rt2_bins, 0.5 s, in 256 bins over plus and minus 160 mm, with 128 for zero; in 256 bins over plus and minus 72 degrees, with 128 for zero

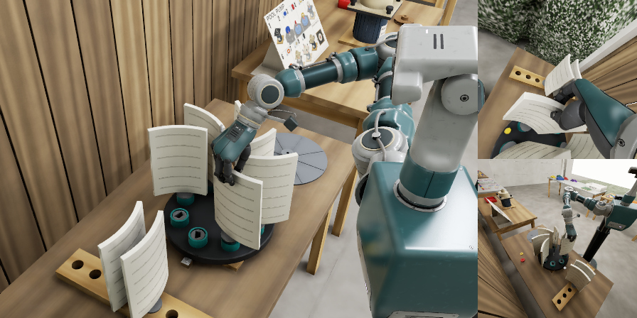R 344 -323 1004, 1 0 -100, 70 71 1, 5, tips 14 36 123, 23 55 125, 6 56 126, -10 43 56, -22 42 51. Base. Camera 337 551 1801, -1 -76 -64, -100 -3 4

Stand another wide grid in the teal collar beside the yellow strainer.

0 122 126 120 129 125 128 255 128 128 128 128 128 128 128 128 128 128 128 128 128 128 128 128 128 128
